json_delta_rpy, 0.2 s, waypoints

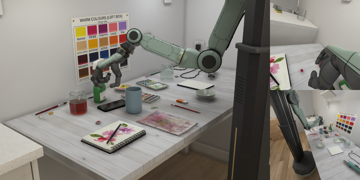R 264 548 147, -24 10 -96, 22 97 4, 15, tips 22 32 129, 23 81 131, 8 52 89, -13 49 79. Base. Camera -1030 706 557, 93 -21 -31, -22 -97 -2

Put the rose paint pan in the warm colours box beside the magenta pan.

{"arm": {"position": {"x": 0.8, "y": -0.7, "z": 0.6}, "rotation": {"roll": 0.1, "pitch": -0.1, "yaw": 0.0}, "thumb": {"thumb_x": 0.1, "thumb_y": -0.3, "thumb_z": 0.0}, "index": {"index_x": 0.3, "index_y": -0.5, "index_z": -0.6}, "middle": {"middle_x": 0.0, "middle_y": -0.1, "middle_z": 0.0}, "ring": {"ring_x": 0.0, "ring_y": 0.0, "ring_z": -0.2}}, "base": {"forward": 5.6, "left": 0.1, "turn_left": 1.3}}
